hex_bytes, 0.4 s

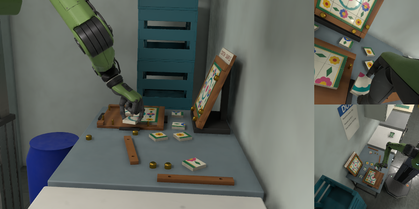R -83 385 1154, 2 100 2, 95 -1 -33, 30, tips 14 15 124, 14 76 125, 6 45 63, -10 43 56. Base. Camera 1283, 1 27 96, 100 -3 0

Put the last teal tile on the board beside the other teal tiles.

800800800800800800D85800800800800800800800800800800800800800800AB6
